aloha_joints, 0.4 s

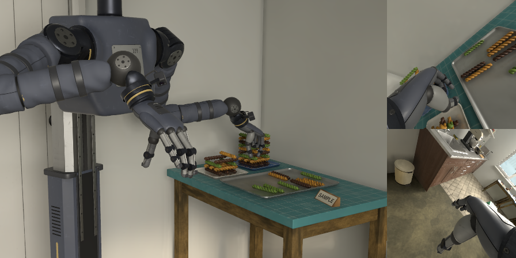R joints 37 69 -36 125 -129 76 -133, 490 -307 284, 0 0 -100, 100 0 0, 96, tips 15 -12 123, 21 106 124, 4 106 125, -13 107 122, -28 104 102. L joints -35 23 64 96 32 -61 17, 147 712 90, 0 0 -100, -41 -91 0, 10, tips 15 -29 124, 15 -65 126, 7 -43 71, -10 -41 65, -22 -40 58. Torso joints 790. Base. Camera 1151 -1181 541, -56 81 -16, 82 57 0
[-0.616, 0.408, 1.110, 1.679, 0.553, -1.057, 0.290, 0.10, 0.015, -0.029, 0.124, 0.015, -0.065, 0.126, 0.007, -0.043, 0.071, -0.010, -0.041, 0.065, -0.022, -0.040, 0.058, 0.652, 1.202, -0.625, 2.182, -2.244, 1.332, -2.326, 1.00, 0.015, -0.012, 0.123, 0.021, 0.106, 0.124, 0.004, 0.106, 0.125, -0.013, 0.107, 0.122, -0.028, 0.104, 0.102, 0.790, 0.000, 0.000, 0.000]

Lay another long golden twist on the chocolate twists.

[-0.420, 0.481, 0.933, 1.522, 0.406, -1.012, 0.355, 0.10, 0.015, -0.029, 0.124, 0.015, -0.065, 0.126, 0.007, -0.044, 0.074, -0.010, -0.041, 0.066, -0.022, -0.040, 0.059, 0.650, 1.204, -0.624, 2.182, -2.243, 1.331, -2.325, 1.00, 0.015, -0.012, 0.123, 0.021, 0.106, 0.124, 0.004, 0.106, 0.125, -0.013, 0.107, 0.122, -0.028, 0.104, 0.102, 0.790, 0.000, 0.000, -0.001]
